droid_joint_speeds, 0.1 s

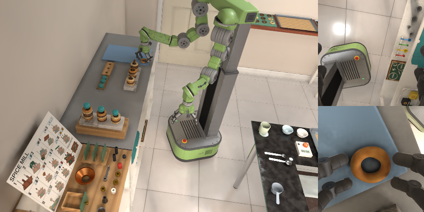R joints 13 -16 51 71 130 134 -13, 454 -287 24, 0 0 -100, -64 77 0, 53, tips 19 -35 134, 18 34 134, -18 34 134, -18 -34 134. L joints 44 -20 60 71 123 143 -114, 350 457 62, 0 0 -100, 97 -23 0, 126, tips 18 74 147, 18 -74 147, -18 -74 147, -18 74 147. Torso joints 780. Base. Camera 878 1526 1311, -22 -68 -70, -97 25 7

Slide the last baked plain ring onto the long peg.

[0.01, 0.01, -0.09, 0.02, 0.08, -0.11, 0.07, 0.63, 0.000, 0.000, 0.000, 0.000, -0.019, -0.002, 0.000, -0.019, -0.002, 0.000, 0.019, -0.002, 0.00, -0.01, 0.00, 0.00, 0.00, 0.00, 0.00, 0.00, 0.000, 0.000, 0.000, 0.000, 0.000, 0.000, 0.000, 0.000, 0.000, 0.000, 0.000, 0.000, 0.000, 0.000, 0.000, 0.00]
